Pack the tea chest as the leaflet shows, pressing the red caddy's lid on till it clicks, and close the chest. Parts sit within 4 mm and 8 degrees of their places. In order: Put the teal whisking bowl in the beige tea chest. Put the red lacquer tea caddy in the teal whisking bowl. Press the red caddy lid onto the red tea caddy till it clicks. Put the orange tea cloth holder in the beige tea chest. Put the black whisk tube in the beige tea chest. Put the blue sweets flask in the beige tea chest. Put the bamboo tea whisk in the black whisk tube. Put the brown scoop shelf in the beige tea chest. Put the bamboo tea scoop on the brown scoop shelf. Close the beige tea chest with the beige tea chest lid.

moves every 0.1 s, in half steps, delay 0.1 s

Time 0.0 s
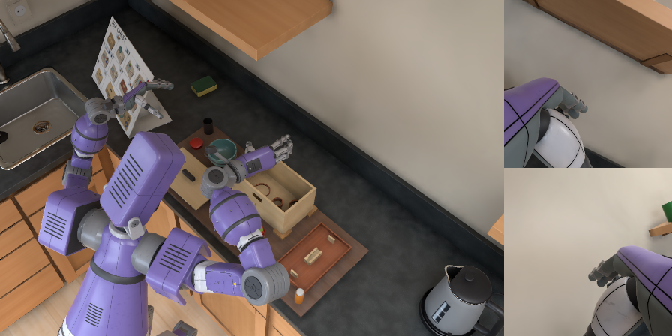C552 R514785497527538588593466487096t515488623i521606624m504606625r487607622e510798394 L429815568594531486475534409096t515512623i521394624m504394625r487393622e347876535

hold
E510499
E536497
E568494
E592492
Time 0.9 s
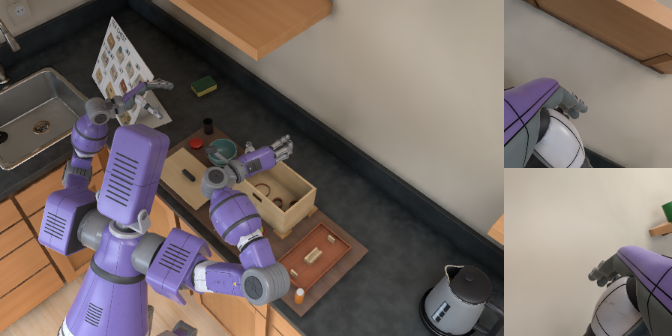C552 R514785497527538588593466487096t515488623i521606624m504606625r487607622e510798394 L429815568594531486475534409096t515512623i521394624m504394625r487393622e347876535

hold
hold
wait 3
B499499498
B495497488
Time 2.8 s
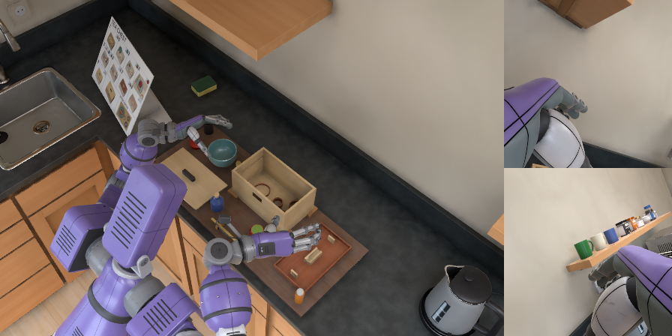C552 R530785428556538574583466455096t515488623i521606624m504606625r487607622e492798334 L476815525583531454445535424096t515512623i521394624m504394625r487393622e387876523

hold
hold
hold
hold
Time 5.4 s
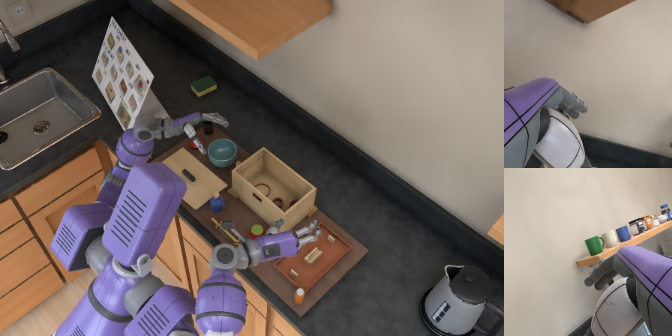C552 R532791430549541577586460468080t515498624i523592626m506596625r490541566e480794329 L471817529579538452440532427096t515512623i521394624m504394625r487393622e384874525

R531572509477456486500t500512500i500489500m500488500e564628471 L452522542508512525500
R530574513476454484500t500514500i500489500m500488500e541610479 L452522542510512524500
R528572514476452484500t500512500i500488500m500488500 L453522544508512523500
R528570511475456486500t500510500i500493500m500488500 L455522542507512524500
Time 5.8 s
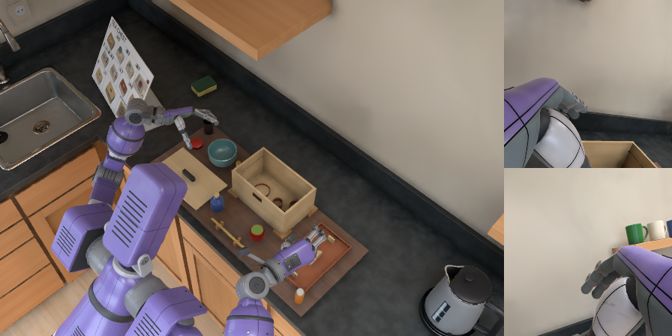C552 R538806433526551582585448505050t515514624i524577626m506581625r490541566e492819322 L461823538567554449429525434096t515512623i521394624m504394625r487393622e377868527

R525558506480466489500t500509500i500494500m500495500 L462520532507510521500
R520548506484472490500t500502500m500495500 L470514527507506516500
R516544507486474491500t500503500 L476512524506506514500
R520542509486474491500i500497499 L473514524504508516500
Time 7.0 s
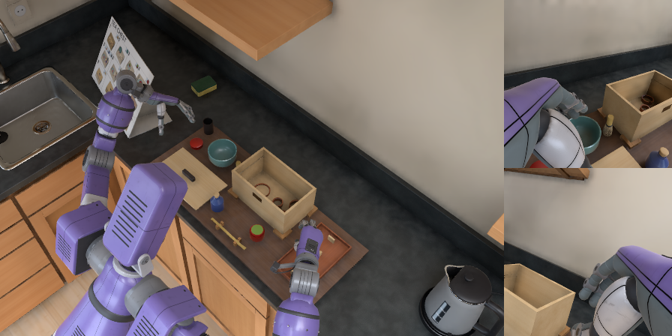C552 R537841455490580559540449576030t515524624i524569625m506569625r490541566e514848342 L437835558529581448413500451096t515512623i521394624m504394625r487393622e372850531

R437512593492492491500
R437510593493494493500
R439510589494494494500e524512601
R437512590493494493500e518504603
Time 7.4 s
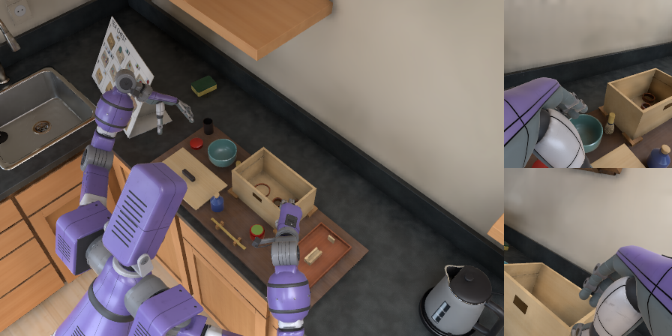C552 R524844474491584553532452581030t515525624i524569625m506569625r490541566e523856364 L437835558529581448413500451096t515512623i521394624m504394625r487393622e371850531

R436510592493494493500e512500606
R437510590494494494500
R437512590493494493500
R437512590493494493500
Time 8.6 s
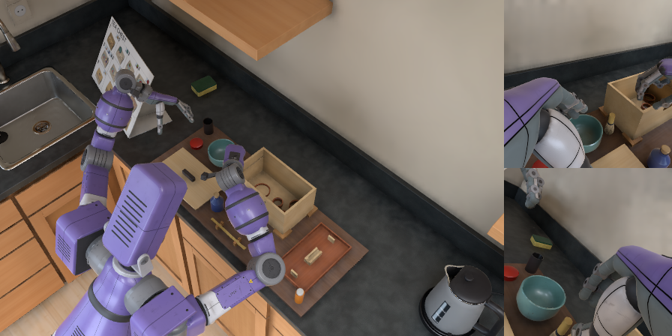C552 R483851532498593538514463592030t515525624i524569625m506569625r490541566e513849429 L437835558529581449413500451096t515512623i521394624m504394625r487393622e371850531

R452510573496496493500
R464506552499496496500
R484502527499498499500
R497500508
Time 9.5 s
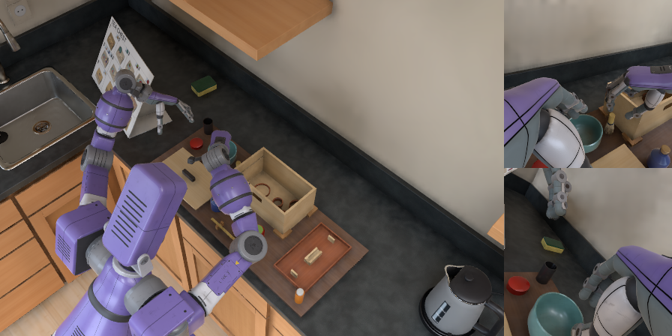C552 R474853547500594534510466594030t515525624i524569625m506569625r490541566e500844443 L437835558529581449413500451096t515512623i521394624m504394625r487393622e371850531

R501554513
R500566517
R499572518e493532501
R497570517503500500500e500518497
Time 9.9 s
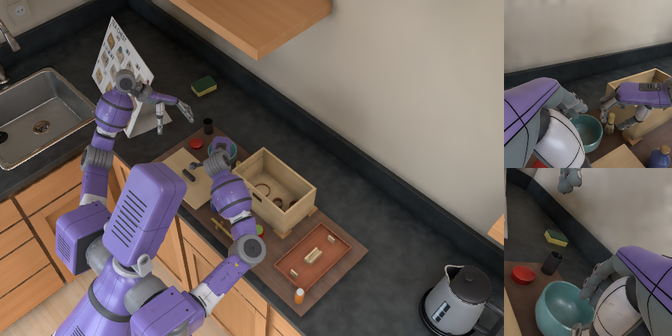C552 R474866550500594534510466594030t515525624i524569625m506569625r490541566e499850444 L437835558529581449413500451096t515512623i521394624m504394625r487393622e371850531

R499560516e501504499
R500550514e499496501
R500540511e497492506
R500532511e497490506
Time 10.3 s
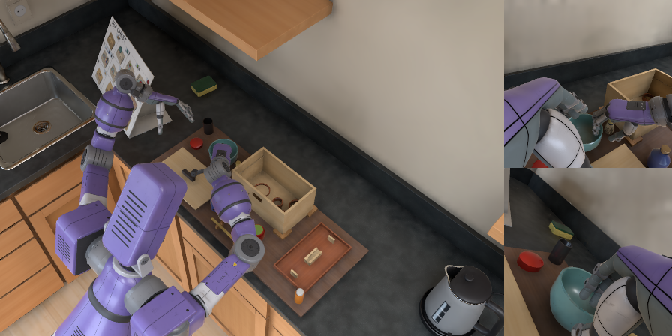C552 R474878553500594535510465593030t515525624i524569625m506569625r490541566e498852444 L437835558529581449413500451096t515512623i521394624m504394625r487393622e371850531

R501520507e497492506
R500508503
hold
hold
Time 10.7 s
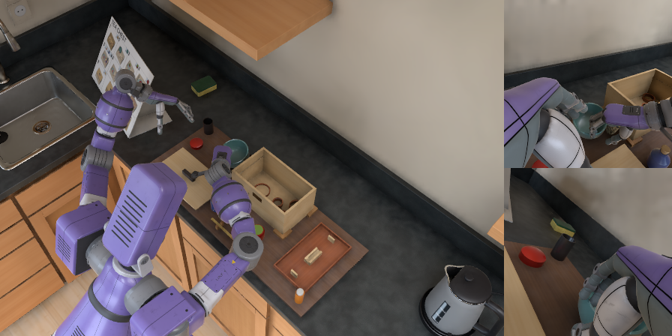C552 R474881554500594535510465593030t515525624i524569625m506569625r490541566e498850444 L437835558529581448413500451096t515512623i521394624m504394625r487393622e371850531

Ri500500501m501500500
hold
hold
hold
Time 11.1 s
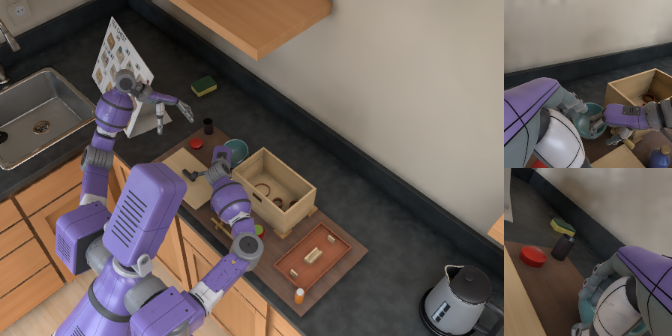C552 R474881554500594535510465593030t515525624i524569626m507570626r490541566e498850444 L437835558529581449413500451096t515512623i521394624m504394625r487393622e371850531

Rm500499499
R500500500
R500488494i500501499
R500472489
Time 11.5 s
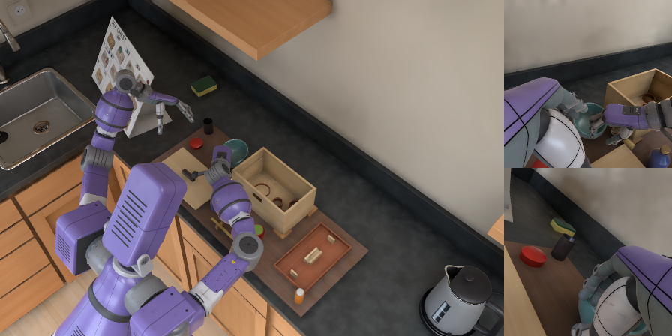C552 R474881554500594535510465593030t515525624i524569626m507570625r490541566e498851444 L437835558529581449413500451096t515512623i521394624m504394625r487393622e371850531

R499456484m499499500
R500452483
R501450482
R500450480m500501500
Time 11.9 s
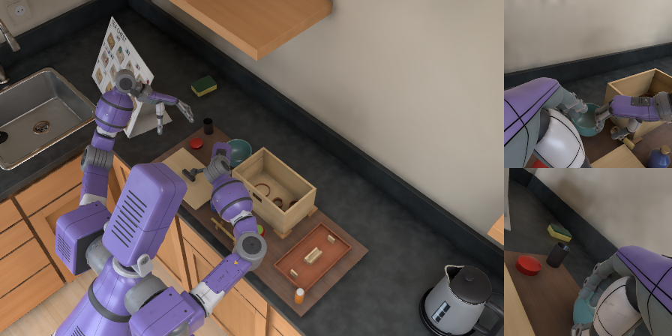C552 R474872551500594535510465593030t515525624i524570625m506569625r490541566e500847443 L437835558529581448413500451096t515512623i521394624m504394625r487393622e371850531

R500454483
R500460486e507472496
R499476493
R500492497
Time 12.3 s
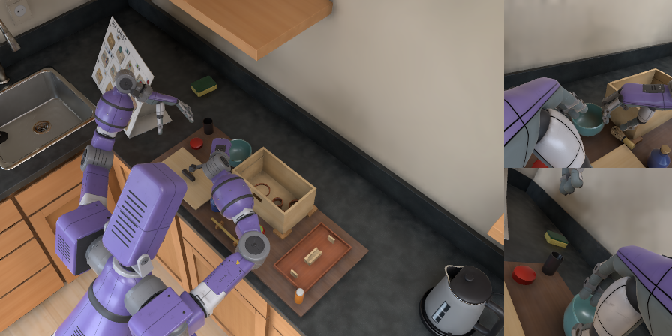C552 R474863547500594535510465593030t515525624i524570625m506570625r490541566e503842441 L437835558529581448413500451096t515512623i521394624m504394625r487393622e371850531

hold
hold
R503500503500508500500
R504500504500518500500
R506500506499526501500
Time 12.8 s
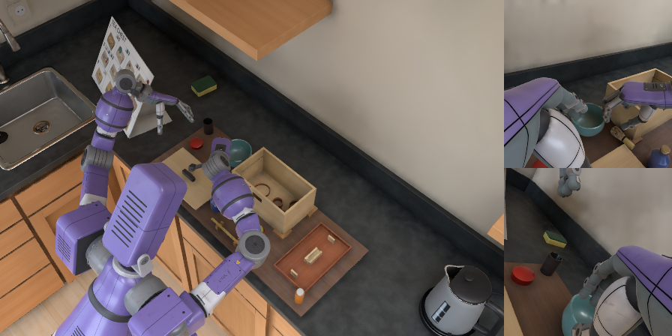C552 R474863547501594535512465593030t515525624i524570625m506570625r490541566e503841441 L437835558529581449413500451096t515512623i521394624m504394625r487393622e371850531

R506500506499532501500
R507500507500536500500e474476523
R506500509500536497500e472460520
R507498507499534499500e469458520
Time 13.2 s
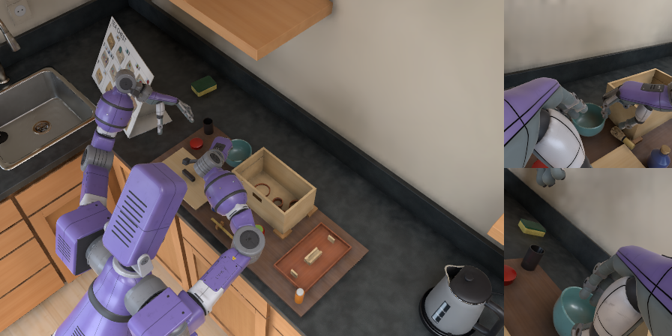C552 R475863549508594533533466588030t515525624i524570625m506570625r490541566e498838444 L437835558529581449413500451096t515512623i521394624m504394625r487393622e371850531

R507498507500534500500e465468524
R506500506500528500500e470482518
R504500504500518500500e480492511
hold
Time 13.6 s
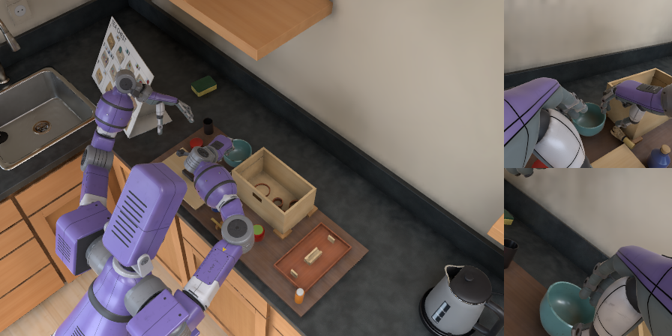C552 R477863550516594530553466578030t515525624i524570625m506570625r490541566e492832449 L437835558529581448413500451096t515512623i521394624m504394625r487393622e371850531

hold
hold
R503518506
R507536513
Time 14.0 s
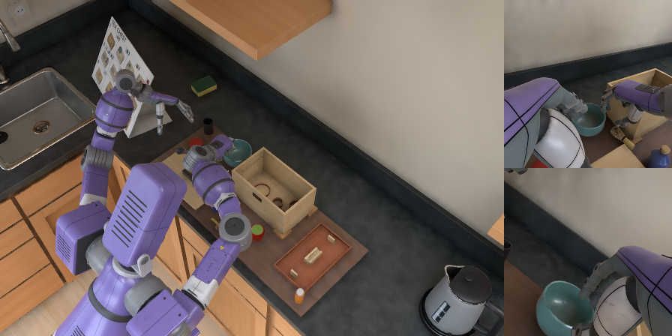C552 R478863550517594530555466576030t515525624i524570625m506570625r490541566e491831449 L437835558529581449413500451096t515512623i521394624m504394625r487393622e371850531

R510552518
R510558518499500499500
R508554517
R508546514
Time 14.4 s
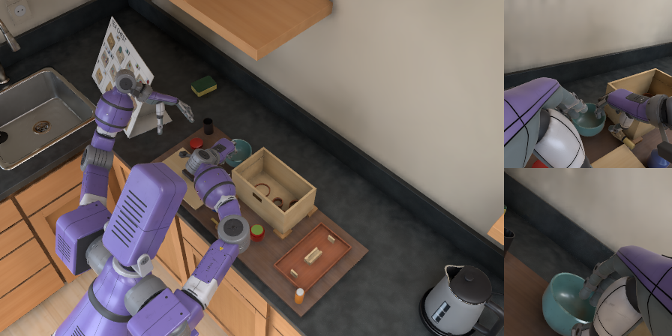C552 R479872553517594529555466576030t515525624i524570625m506570625r490541566e489837451 L437835558529581449413500451096t515512623i521394624m504394625r487393622e371850531

R507536510e493514504
R506530509
R503516506
hold
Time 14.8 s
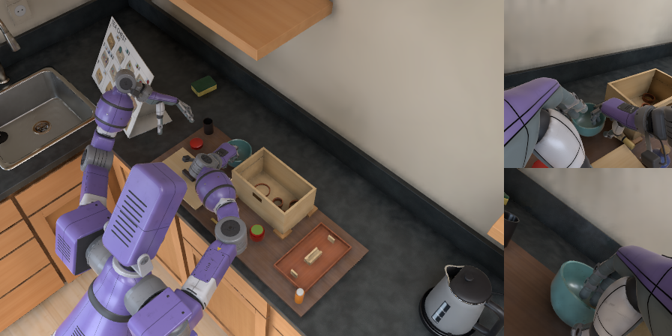C552 R481881556518594529555466576030t515525624i524570625m506570625r490541566e487841452 L437835558529581449413500451096t515512623i521394624m504394625r487393622e371849531

hold
hold
Rt500505500i500497500m500496500
hold
Ri500497500m500496500
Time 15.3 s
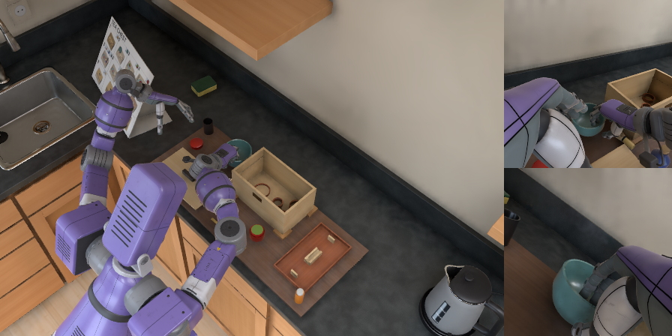C552 R481881556517594529555466576026t515527624i524568625m506568625r490541566e487842452 L437835558529581449413500451096t515512623i521394624m504394625r487393622e371850531

Rt500504500i500497500m500496500
Rt500504500i500497500m500496500
Ri500497500m500496500
Rt500504500i500497500m500496500
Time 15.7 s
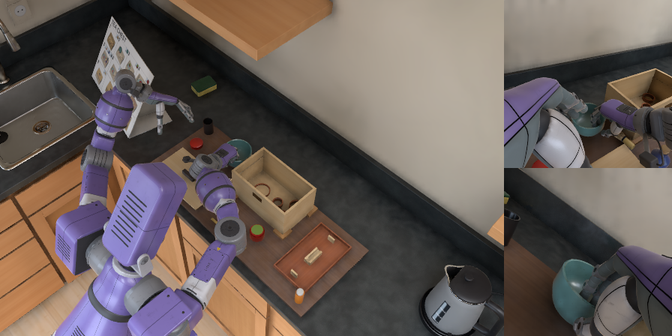C552 R481881556517594529555466576017t515532624i524565625m506563625r490541566e487842452 L437835558529581449413500451096t515512623i521394624m504394625r487393622e371850531

Rt500504500i500497500m500496500
Rt500504500i500497500m500496500
Rt500504500i500497500m500496500
Rt500504500i500497500m500496500
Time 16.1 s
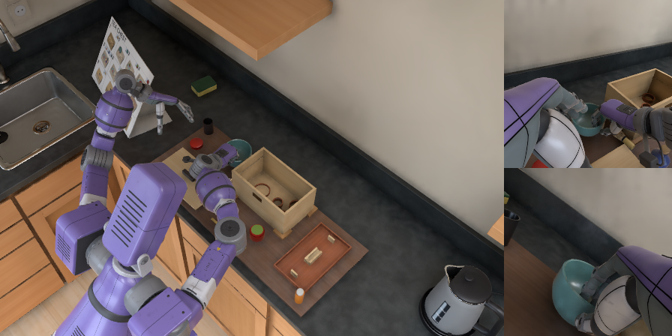C552 R481881556517594529555466576008t515537624i524561625m506558625r490541566e487842452 L437835558529581449413500451096t515512623i521394624m504394625r487393622e371850531

Rt500504500i500496500m501500500
Rt500504500m500501500
Rt499500500i500496501
Rt500502499i499500500m500499499
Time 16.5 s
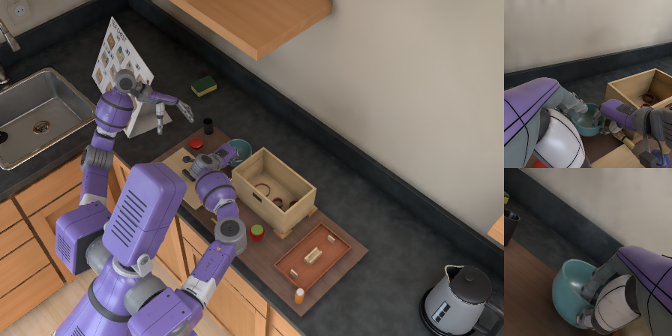C552 R481881556517594529555466576003t515540625i524558625m506558626r490541566e487842452 L437835558529581449413500451096t515512623i521394624m504394625r487393622e371850531

Rt501513495i498495498m500493497r500500498
Rt503525489i498489495m499488494r500500497
Rt504531484i498485493m499485492r500500497
R500484500t504529485r500500497
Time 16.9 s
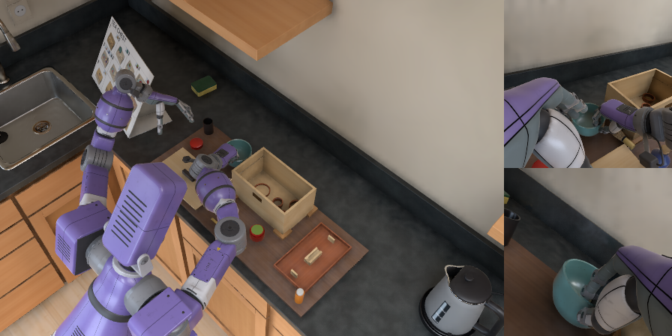C552 R481881556517594529555466576000t515543624i524556625m506556625r490541564e487842452 L437835558529581448413500451096t515512623i521394624m504394625r487393622e371850531

R500454500r500500497
R500422500500496500500r500500497
R501400499500492500500m496484492r500500497e507448490
R503384497501488499500e507438490
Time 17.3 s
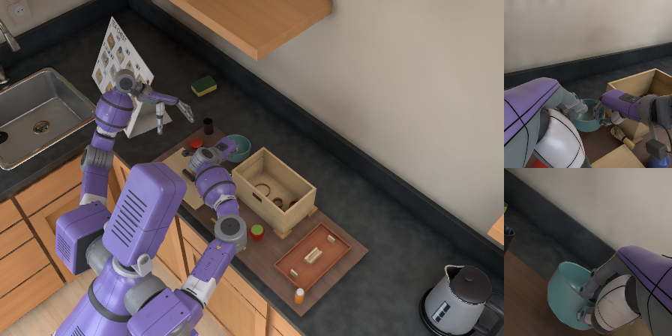C552 R481870556517594529554467577000t516543623i525556625m509557625r490541560e487838452 L437835558529581448413500451096t515512623i521394624m504394625r487393622e371850531

R506384494501486499500m495484491r500501497e509440486 Le501500501
R517398483501480501500e527440470
R533422468501470501500e554452452
R545450455501464499500t504527486r500501499
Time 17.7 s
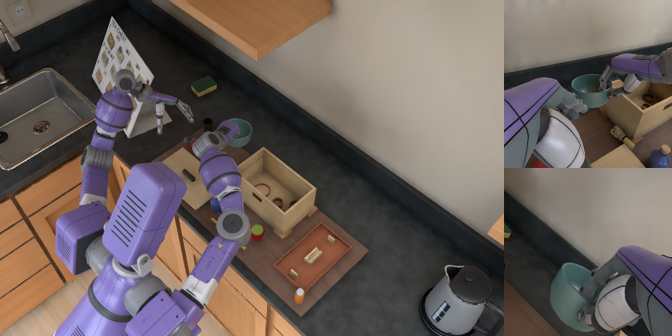C552 R483847554513594532543466584000t516543623i525557625m501556625r490542557e490825448 L437835558529581448413500451096t515512623i521394624m504394625r487393622e371850531

R553478448500462500500
R554494446500460500500
R555502445501460501500
R554502446501460501500t502527486i496484493r500501499
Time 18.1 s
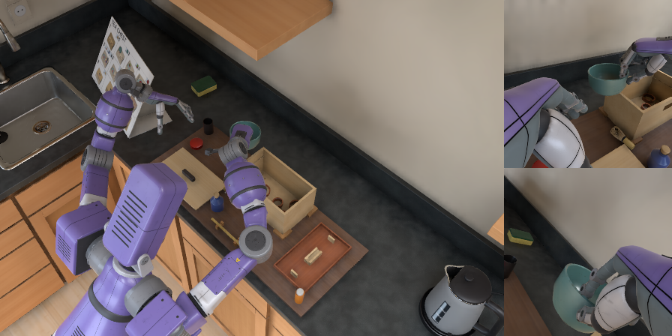C552 R494843543504594534517466592000t517543623i525557625m501555625r490543556e505824435 L437835558529581448413500451096t515512623i521394624m504394625r487393622e371850531

R554502446500460500500
R554502446500460500500
R555502448500460500500
R553500448500462500500t501527486i496483492
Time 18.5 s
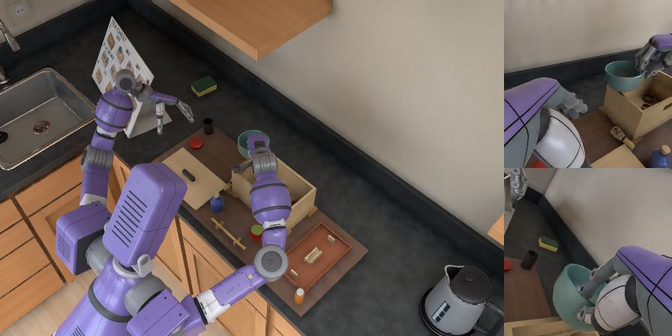C552 R505843532493594534490466593000t517543623i525557625m501555625r490543555e515831424 L437835558529581448413500451096t515512623i521394624m504394625r487393622e371850531

R551500449500462500500
R545500455500466500500
R533502468500474500500t500527486i495483492m504485491
R520500480500484500500
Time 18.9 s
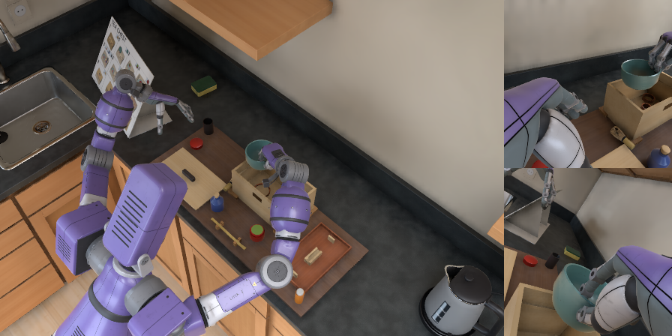C552 R515843521485594531467465588000t516543623i525557625m501555625r490543555e518836421 L437835558529581449413500451096t515512623i521394624m504394625r487393622e371850531

R509500492
Rt499526487m499487493 L500500500
R500500500500500500500
hold
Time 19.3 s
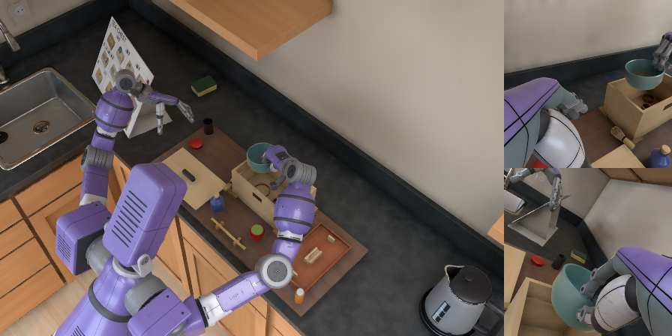C552 R517843520483594530462465586000t517544623i524557625m507556625r490543555e517836421 L437835558529581449413500451096t515512623i521394624m504394625r487393622e371850531

hold
R499520496
R499544490500500497500
R500566492
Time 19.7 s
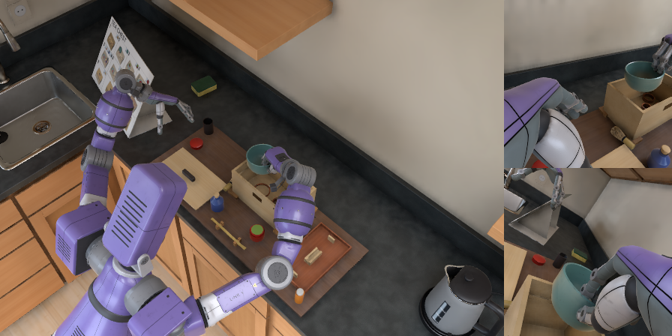C552 R517846519483594530462466586000t516544623i524557625m506556625r490543555e518837421 L437835558529581448413500451096t515512623i521394624m504394625r487393622e371850531

R501576496501500499500e510542479
R501586499e507546482
R500582500e503546483
R499574499e500544489
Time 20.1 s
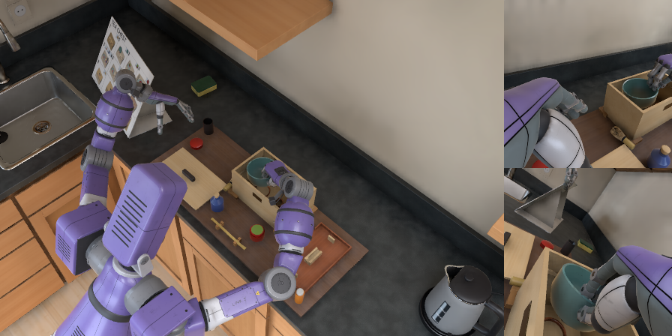C552 R517863518485594530462466586000t516544623i524557625m506556625r490543555e520846416 L437835558529581448413500451096t515512623i521394624m504394625r487393622e371850531

R500560500e499534493
R500546500e499524493
R500532500t499525488m499485492
R497518506
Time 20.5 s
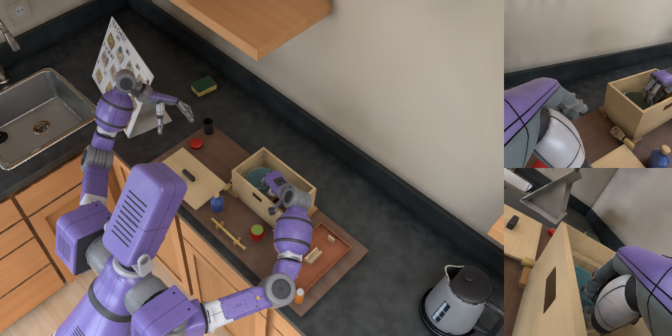C552 R517876518485594530462466586000t516544623i524557625m506556625r490543555e520854414 L437835558529581448413500451096t515512623i521394624m504394625r487393622e371850531

R494510511
R497508506
R501510496
R503512492
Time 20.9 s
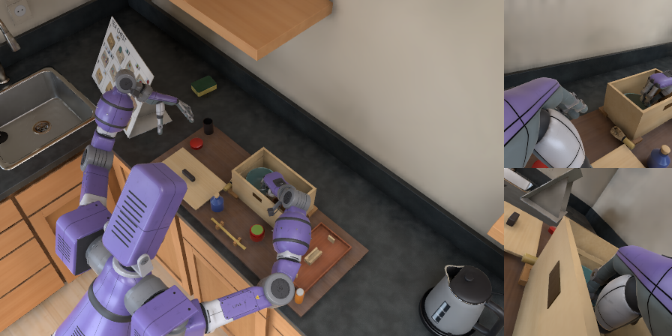C552 R517878519485594530462466586000t516543624i524556625m507556625r490543555e519855415 L437835558529581449413500451096t515512623i521394624m504394625r487393622e371850531

R501508493
R501504496
hold
hold
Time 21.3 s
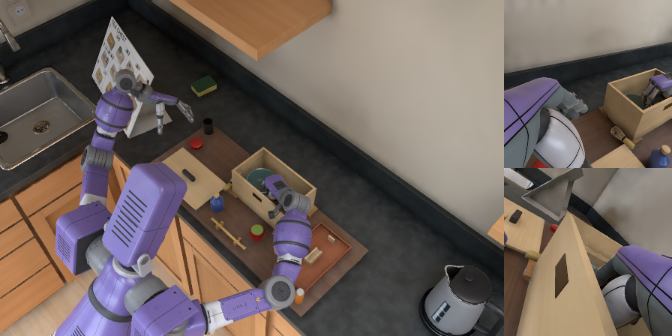C552 R517880518485594531462466586000t516543624i524556625m507556625r490543555e520857414 L437835558529581448413500451096t515512623i521394624m504394625r487393622e371850531

Rt499520491i497488495m499490494
Rt499507497i499496498m500496498
Rt500499500i500501500m500501500
Rt500499500m500501500
Rt500498500i500501500m500501500
Rt500498500i500502500m500502500
Rt500492500i500506500m500505500r500499502
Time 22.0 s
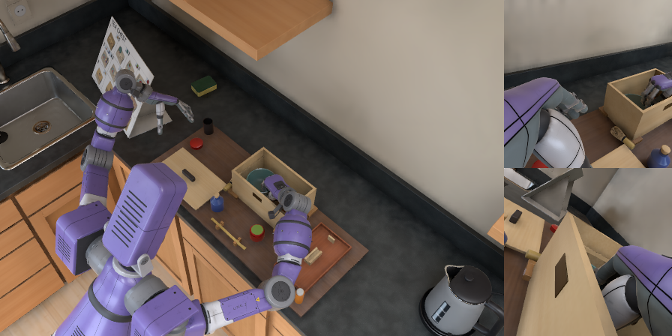C552 R517880518485594531462466586003t516540624i524558625m507558626r490543555e520857414 L437835558529581449413500451096t515512623i521394624m504394625r487393622e371850531

Rt499490500i500508500m499507499r500499505
Ri500505500m499504499r500499505
Ri500501500m500502500r500499505
R500496500t500498501r500499505
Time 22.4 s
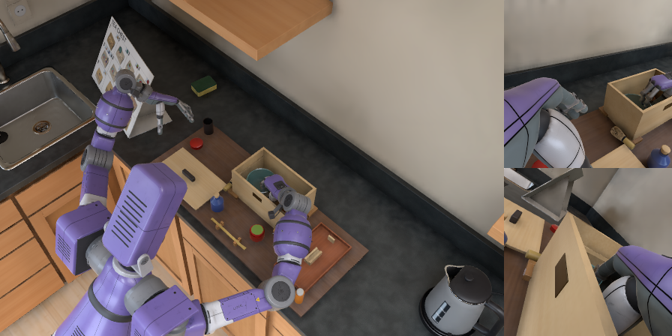C552 R517880518485594531462466586019t515531624i524565625m506564625r490542560e520857414 L437835558529581449413500451096t515512623i521394624m504394625r487393622e371850531

R500474500r500499504
R500446500t500499500r500499503
R500416500r500499502
R499396499
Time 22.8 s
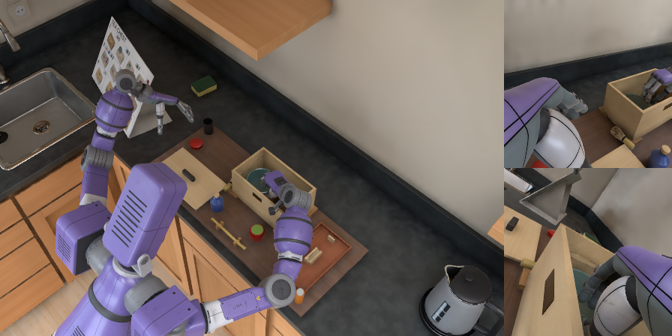C552 R517872518485594531462466586020t515530624i524564625m507565625r490541565e520854414 L437835558529581448413500451096t515512623i521394624m504394625r487393622e371850531

R496390490497506500500e506432500
R493392479494514500500
R489404463490524501500
R486420452487530501500
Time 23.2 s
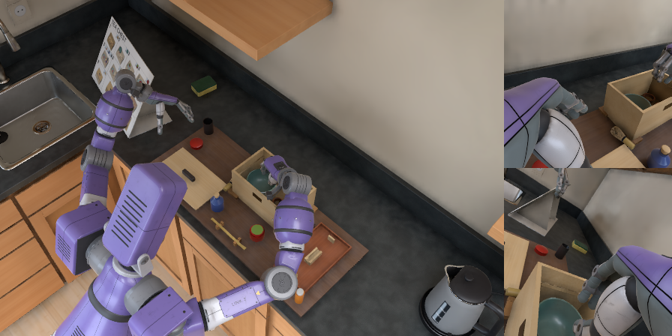C552 R516849515487595529468468589020t515529624i524564625m507565625r490540566e521841414 L437835558529581448413500451096t515512623i521394624m504394625r487393622e371850531

R486452446484534501500
R485480448484536501500
R485510448484536501500
R485530448484536501500
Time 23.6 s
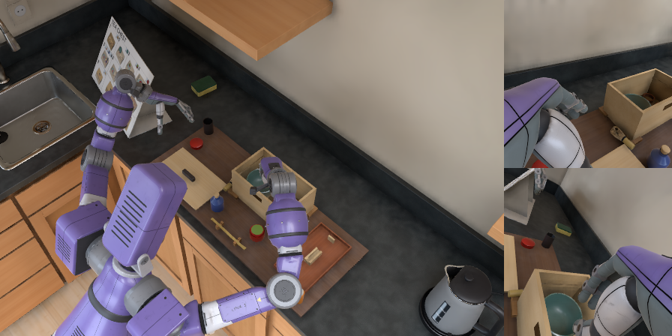C552 R513840503493598521492478597020t515529624i524564625m507565625r490540566e524832405 L437835558529581448413500451096t515512623i521394624m504394625r487393622e371850531

R485552448484536501500e509494452
R485564448484536501500
R485570448484534501500
R485572450484534501500
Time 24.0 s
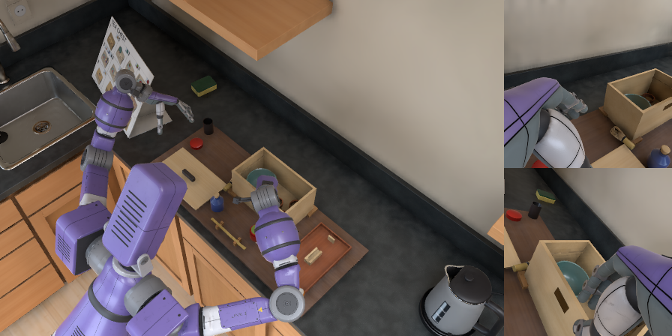C552 R510852491497599511519489598020t515529624i524564625m507565625r490540566e526830394 L437835558529581448413500451096t515512623i521394624m504394625r487393622e371849531

R489556460487526501500
R493540473492518500500
R496522487496510501500
R499506496
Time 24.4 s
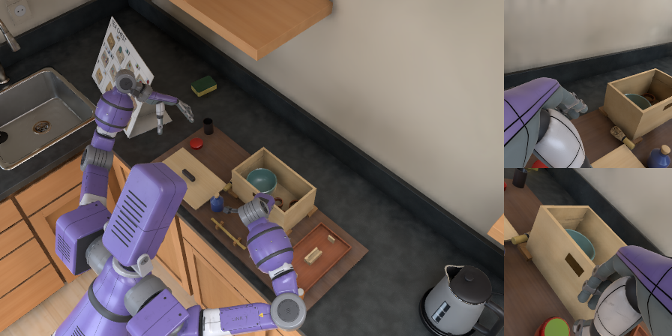C552 R508863483498600504536497593020t515529624i524564625m507565625r490540566e526833390 L437835558529581448413500451096t515512623i521394624m504394625r487393622e371850531

hold
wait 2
Lr500502500
Li501500500m501500500r500520501
Li502500500m502500500r501552487
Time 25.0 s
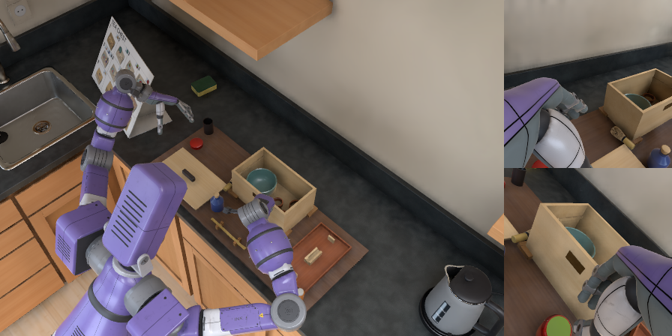C552 R508863483497600504536497593020t515529624i524564625m507565625r490540566e527833389 L437835558529581449413500451096t515512623i521394624m504394625r487395622e371850531

Li502500500r502562457
Lr502540448
Lr502513462
Lr501501487
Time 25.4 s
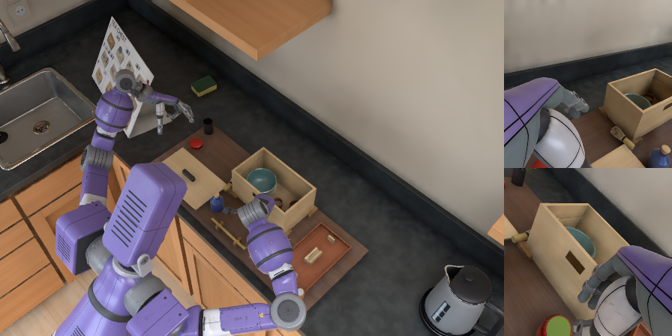C552 R508863483497600504536497593020t515529624i524564625m507565625r490540566e527833389 L437835558529581449413500451096t515512623i523394624m506394625r489460575e371850531

Lr500500495
R500502500t500496500i500504500m499504500 Lt500497501i500506501m500503500
R499512501t500491500i500509500m499509500 Lt500492501i500511501m500508500
R499522501t500486500i500514500m500514500 Lt500488501i501514501m500512500
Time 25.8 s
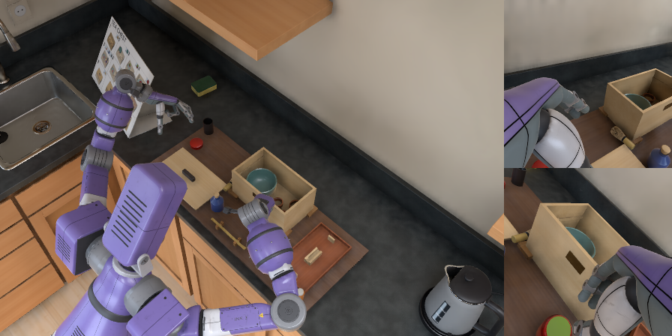C552 R508863483497600504536497593025t515527624i524567625m506567625r490540566e527833389 L437835558529581449413500451096t515511624i523399625m506396625r490460567e371850531

R499526501t500484500i500516500m500516500 Lt500489500i501512500m500512500
R500526500e500504497 Lt500489500i500504500m500512500
R500526500 Lt500495500i500504500m500505500
R499526501 Li499500500m501500500
